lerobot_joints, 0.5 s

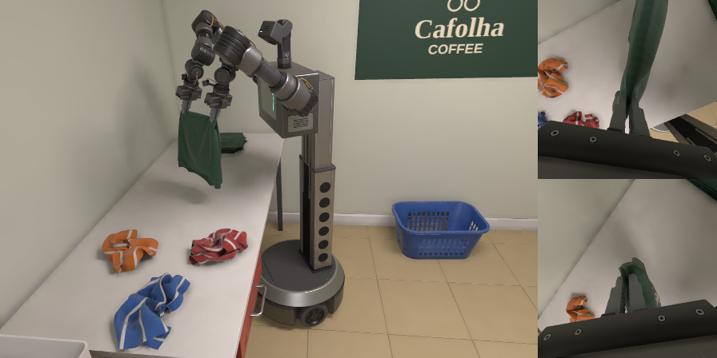R joints 137 8 -119 114 -69 19 70, 503 -141 1218, 30 -22 -93, -86 -48 -17, 8. L joints 131 15 -98 134 -62 9 -30, 402 43 1217, 30 -22 -93, -87 -47 -17, 7. Torso joints 825. Base. Camera 631 1615 1723, -25 -85 -46, -95 31 -4
{"right_j1.pos": 136.8, "right_j2.pos": 8.2, "right_j3.pos": -119.4, "right_j4.pos": 114.1, "right_j5.pos": -69.2, "right_j6.pos": 18.9, "right_j7.pos": 70.3, "right_grip.pos": 7, "left_j1.pos": 130.9, "left_j2.pos": 15.1, "left_j3.pos": -97.8, "left_j4.pos": 133.6, "left_j5.pos": -61.9, "left_j6.pos": 8.5, "left_j7.pos": -29.6, "left_grip.pos": 7, "t1.pos": 825.2, "forward.pos": 0.0, "left.pos": 0.0, "turn_left.pos": 0.0}

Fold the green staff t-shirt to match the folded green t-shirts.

{"right_j1.pos": 140.8, "right_j2.pos": 12.9, "right_j3.pos": -115.1, "right_j4.pos": 128.5, "right_j5.pos": -71.2, "right_j6.pos": 22.3, "right_j7.pos": 83.3, "right_grip.pos": 6, "left_j1.pos": 133.5, "left_j2.pos": 10.8, "left_j3.pos": -92.0, "left_j4.pos": 138.6, "left_j5.pos": -59.8, "left_j6.pos": 10.0, "left_j7.pos": -21.5, "left_grip.pos": 6, "t1.pos": 825.3, "forward.pos": -0.2, "left.pos": 0.0, "turn_left.pos": 0.0}
